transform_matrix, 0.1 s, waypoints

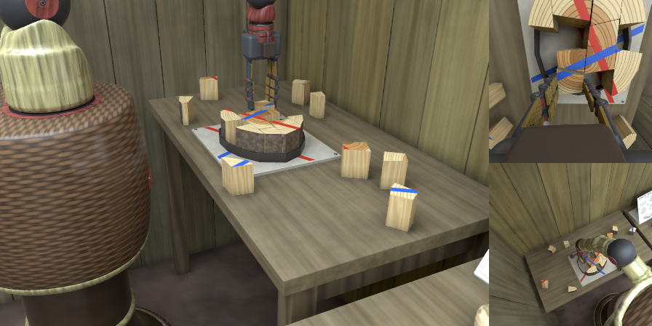R 502 252 98, 0 0 -100, -96 -27 0, 46. Base. Camera 258 -904 497, 15 88 -44, 98 -17 -1
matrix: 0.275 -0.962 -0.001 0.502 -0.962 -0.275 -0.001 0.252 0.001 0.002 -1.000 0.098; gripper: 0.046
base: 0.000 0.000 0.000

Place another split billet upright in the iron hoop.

matrix: 0.275 -0.962 -0.001 0.501 -0.962 -0.275 -0.002 0.250 0.001 0.001 -1.000 0.088; gripper: 0.042
base: 0.001 0.000 0.000
